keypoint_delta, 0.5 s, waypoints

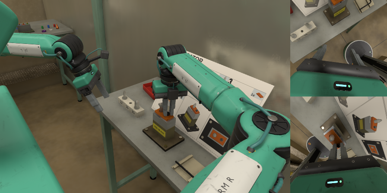R 85 461 633, 0 100 -2, 98 0 19, 12. L -148 419 637, 42 91 -5, -9 -1 -100, 80. Base. Camera 1442, 0 53 85, 100 0 0

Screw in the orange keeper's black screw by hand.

R499500501519501525480500481 L500500501 B500500500
